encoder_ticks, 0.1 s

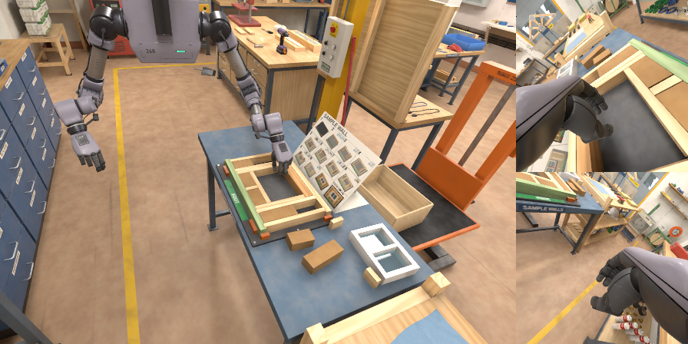R joints -11 24 127 35 -77 -14, 399 -292 161, 0 0 -100, 87 50 0, 29, tips 15 25 124, 22 69 126, 5 68 125, -11 40 66, -27 38 60. L joints -9 28 103 13 -59 24, 442 435 89, 0 0 -100, -97 -25 0, 28, tips 15 -26 125, 22 -68 125, 5 -68 125, -11 -40 66, -27 -38 60. Torso joints 615. Base. Camera 1372 75 894, -74 22 -64, 22 97 8
1922,2324,3492,2446,1174,1891,29,15,25,124,22,69,126,5,68,125,-11,40,66,-27,38,60,1948,2366,3223,2199,1381,2326,28,15,-26,125,22,-68,125,5,-68,125,-11,-40,66,-27,-38,60,615,0,0,2048

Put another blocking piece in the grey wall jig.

1926,2320,3490,2444,1171,1889,29,15,25,124,22,69,125,5,69,125,-12,40,65,-27,38,59,1951,2367,3221,2201,1380,2325,28,15,-26,124,22,-68,125,5,-68,126,-11,-40,67,-27,-38,60,615,31,24,2047
